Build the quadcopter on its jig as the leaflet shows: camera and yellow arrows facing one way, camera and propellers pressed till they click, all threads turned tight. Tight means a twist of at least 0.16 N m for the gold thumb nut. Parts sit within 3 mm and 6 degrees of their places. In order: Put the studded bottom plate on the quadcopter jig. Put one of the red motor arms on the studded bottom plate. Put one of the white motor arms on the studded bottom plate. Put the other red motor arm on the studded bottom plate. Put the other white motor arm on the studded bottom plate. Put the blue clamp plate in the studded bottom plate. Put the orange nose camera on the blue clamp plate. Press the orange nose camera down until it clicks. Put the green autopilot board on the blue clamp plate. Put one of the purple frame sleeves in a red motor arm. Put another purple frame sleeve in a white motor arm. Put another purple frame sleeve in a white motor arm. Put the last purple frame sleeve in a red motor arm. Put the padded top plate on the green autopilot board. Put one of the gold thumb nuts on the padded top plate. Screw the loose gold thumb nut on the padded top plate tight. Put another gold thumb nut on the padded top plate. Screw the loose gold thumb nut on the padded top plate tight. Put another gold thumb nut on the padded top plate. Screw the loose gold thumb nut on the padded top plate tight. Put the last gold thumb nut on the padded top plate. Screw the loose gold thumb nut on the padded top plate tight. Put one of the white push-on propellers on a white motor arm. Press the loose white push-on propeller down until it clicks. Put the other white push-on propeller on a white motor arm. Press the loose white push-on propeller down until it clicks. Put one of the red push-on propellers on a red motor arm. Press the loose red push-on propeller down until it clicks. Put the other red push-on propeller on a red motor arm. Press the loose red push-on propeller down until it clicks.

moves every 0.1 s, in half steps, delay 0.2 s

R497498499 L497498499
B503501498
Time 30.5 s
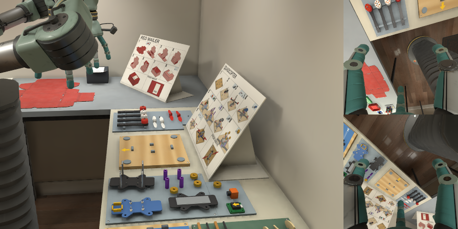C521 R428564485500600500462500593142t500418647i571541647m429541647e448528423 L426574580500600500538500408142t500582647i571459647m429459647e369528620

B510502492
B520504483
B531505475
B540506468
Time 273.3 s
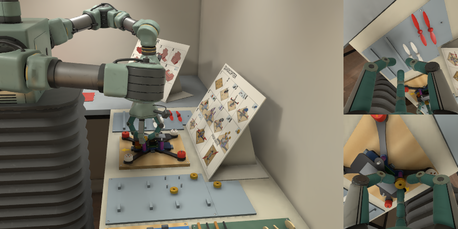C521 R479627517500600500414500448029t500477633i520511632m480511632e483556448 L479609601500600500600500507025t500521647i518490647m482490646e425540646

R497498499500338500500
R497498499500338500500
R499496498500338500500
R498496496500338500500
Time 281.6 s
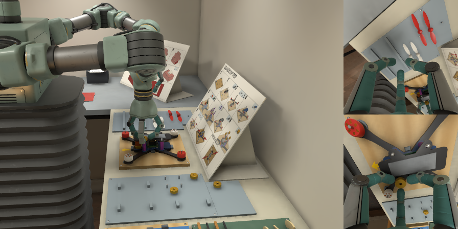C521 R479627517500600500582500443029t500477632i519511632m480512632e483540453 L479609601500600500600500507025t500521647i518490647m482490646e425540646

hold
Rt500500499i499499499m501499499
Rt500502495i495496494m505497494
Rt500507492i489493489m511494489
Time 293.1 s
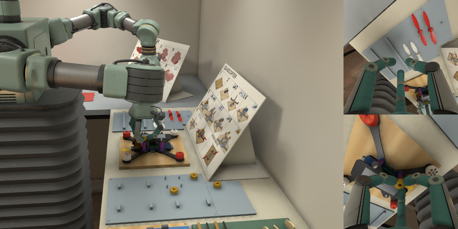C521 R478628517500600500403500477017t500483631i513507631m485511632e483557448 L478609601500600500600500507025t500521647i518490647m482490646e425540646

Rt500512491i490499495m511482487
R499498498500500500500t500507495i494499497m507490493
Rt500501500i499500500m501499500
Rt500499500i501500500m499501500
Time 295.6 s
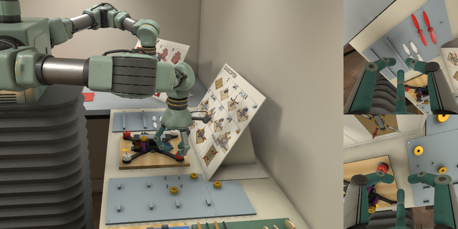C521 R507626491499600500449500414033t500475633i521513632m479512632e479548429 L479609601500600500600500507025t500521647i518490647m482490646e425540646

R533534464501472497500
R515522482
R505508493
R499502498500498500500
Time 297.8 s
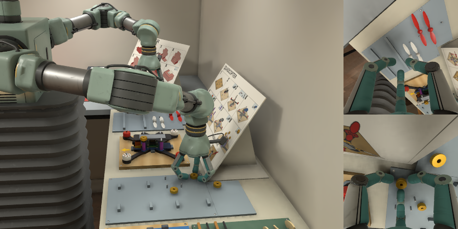C521 R519641481500600500476500403033t500475633i521513632m479512632e478556429 L479609601500600500600500507025t500521647i518490647m482490646e425540646

Rt500509500i490494500m509494500
Rt500498498i498499498m502499498
Rt500501496i494496494m506497494
Rt500505494i491494491m510495491
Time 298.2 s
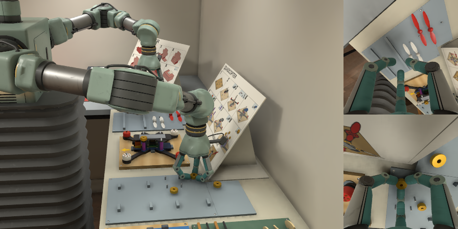C521 R519641481500600500476500403018t500485634i516509634m485509634e478556429 L479609601500600500600500507025t500521647i518490647m482490646e425540646

Rt500506495m509495493
hold
Rm508496495
hold
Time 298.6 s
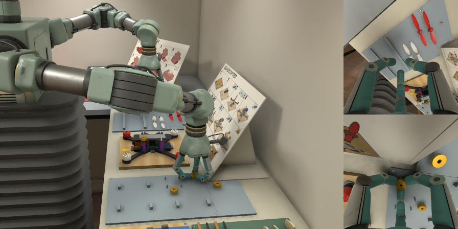C521 R519641481500600500476500403017t500483632i515508632m486508631e478556429 L479609601500600500600500507025t500521647i518490647m482490646e425540646

Rt500505497
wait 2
R497480499
R496466502500498500500
R491456512500482500500
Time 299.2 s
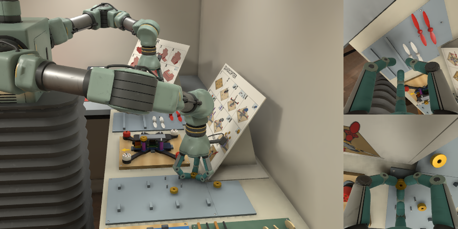C521 R519641481500600500476500403017t500483631i515508631m485508631e478556429 L479609601500600500600500507025t500521647i518490647m482490646e425540646

R483458527500462500500
R471460548500436500500
R465460565500414500500
R456462579500396500500
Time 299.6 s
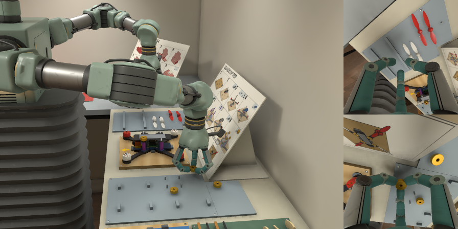C521 R517636483500600500487500401017t500483631i515508631m485508631e479552429 L479609601500600500600500507025t500521647i518490647m482490646e425540646

R453462585500386500500
R449464590500382500500
R450466591500380500500
R450468591500378500500
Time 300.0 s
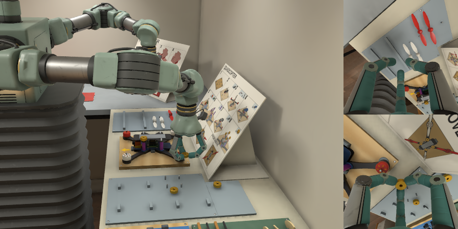C521 R511630495500600500540500408017t500483631i515508631m485508631e480547435 L479609601500600500600500507025t500521647i518490647m482490646e425540646

R451470590501378502500
R450472591501378502500
R450474589501378502500
R449478590500378500500
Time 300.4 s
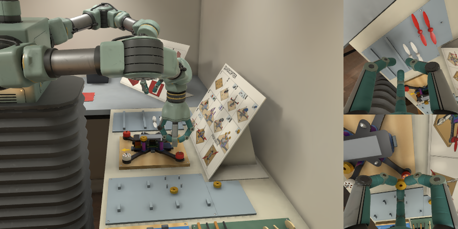C521 R504625510500600500588500452017t500483631i515508631m485508631e482542446 L479609601500600500600500507025t500521647i518490647m482490646e425540646

R450482589500380500500
R453488585502386499500
R457496576502398499500
R467510557503420501500
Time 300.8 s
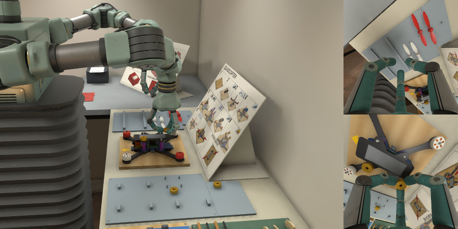C521 R496622524500600500599500515017t500483631i515508631m485508631e483538458 L479609601500600500600500507025t500521647i518490647m482490646e425540646

R477518538500446500500
R487518518500470500500
hold
hold
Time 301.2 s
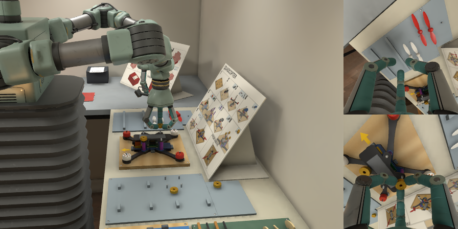C521 R492624534500600500584500555017t500483631i515508631m485508631e482538468 L479609601500600500600500507025t500521647i518490647m482490646e425540646

hold
hold
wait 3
Rt500505498i492494494
hold
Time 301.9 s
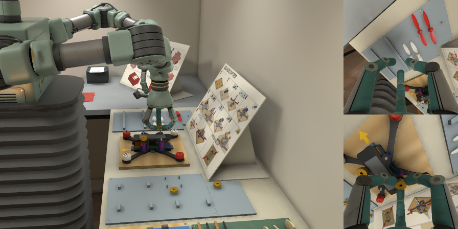C521 R491625534500600500582500558017t500483631i515508631m485508631e482538470 L479609601500600500600500507025t500521647i518490647m482490646e425540646

hold
R498498496
R501498497
R503500496
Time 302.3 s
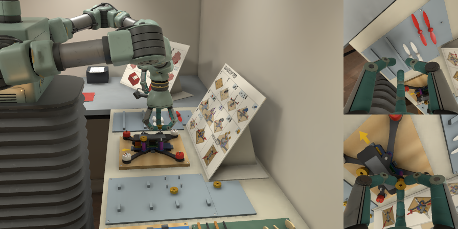C521 R491625534500600500582500558018t500483632i515507631m485508631e482538469 L479609601500600500600500507025t500521647i518490647m482490646e425540646

R503502496
R500504496
R498506496
R498508496
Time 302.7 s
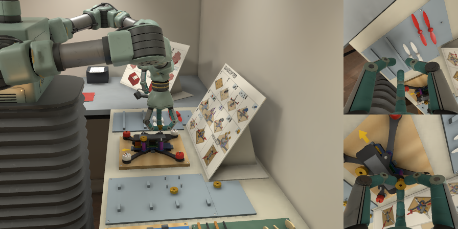C521 R492625534500600500582500558018t500483632i515507631m485508631e483539469 L479609601500600500600500507025t500521647i518490647m482490646e425540646

R499508498m507495495
R499510498
hold
R496504497
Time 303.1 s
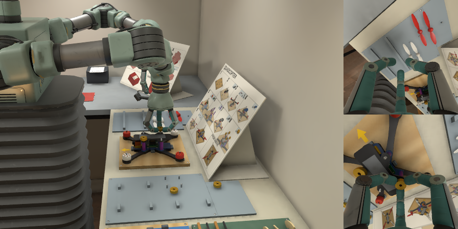C521 R492627534500600500582500558018t500483632i515507631m485507631e483540469 L479609601500600500600500507025t500521647i518490647m482490646e425540646

hold
hold
R498498496500546500500
R498498496501592502500t500508495i489494492m511495493
R498498496501634502500t500509494i488493491m511494492
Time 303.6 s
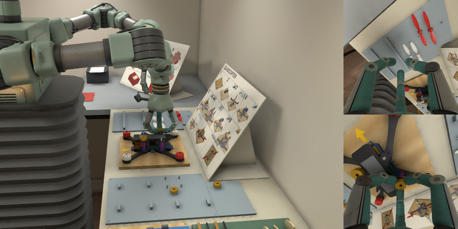C521 R492628534500600500582500558018t500483632i515507631m485507631e483540470 L479609601500600500600500507025t500521647i518490647m482490646e425540646

R498498496500648500500
R498498496500654500500t500508495m511493492
R498498496500654500500
R499498498500654500500
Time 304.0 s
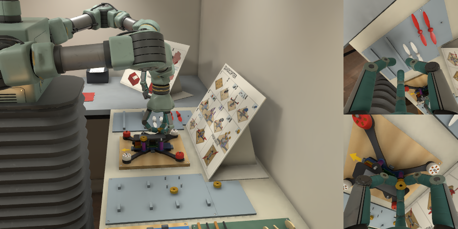C521 R492628534499600500600501506017t500483631i515507631m486508631e483542469 L479609601500600500600500507025t500521647i518490647m482490646e425540646

R499498498500654500500e502530492
R499498498499654498500
R498498496499656498500
R498498496499656498500
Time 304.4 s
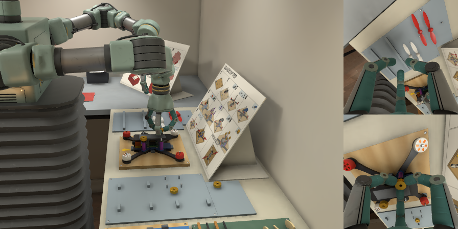C521 R492628534499600500572501431017t500483631i515507631m486507631e483545468 L479609601500600500600500507025t500521647i518490647m482490646e425540646

R498498496500656500500
R499498498500654500500
R498498496500654500500
R498498496500654500500e500540496
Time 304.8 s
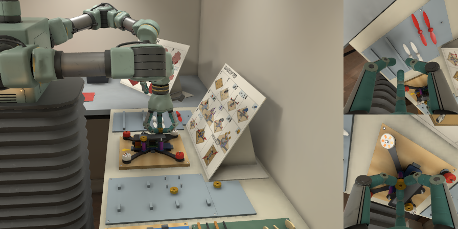C521 R492628534500600500497500400017t500483631i515507631m486507631e484550466 L479609601500600500600500507025t500521647i518490647m482490646e425540646

R498498496500654500500
R498498496500654500500
R498498496500654500500
R498498496500656500500
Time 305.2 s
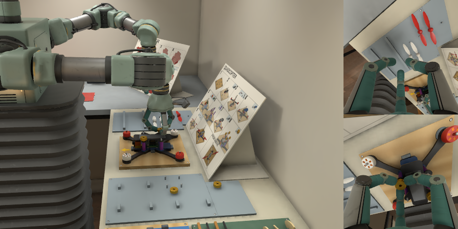C521 R492628534500600500425500434017t500483631i515507631m485507631e484555465 L479609601500600500600500507025t500521647i518490647m482490646e425540646

R498498496500656500500
R498498496500656500500
R498498496500654500500
R498498496500654500500
